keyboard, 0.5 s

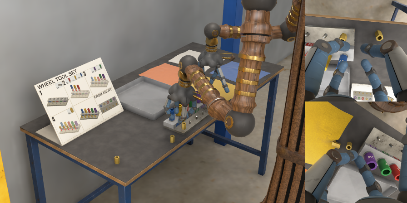R 292 1033 2139, 1 100 0, -82 0 -58, 0, tips 0 -9 178, 133 0 168, 0 8 178, -132 0 169. L 119 1060 1840, -11 98 15, 17 17 -97, 51, tips 0 27 179, 32 0 181, 0 -44 184, -30 0 180. Base. Camera 1166, 0 47 88, 100 0 0

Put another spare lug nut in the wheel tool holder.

R> a2 r4 w9 L> a15 r19 s15 k3 q2 j1 z5 index -1 0 -2 middle 0 -4 -1 ring 1 0 -1
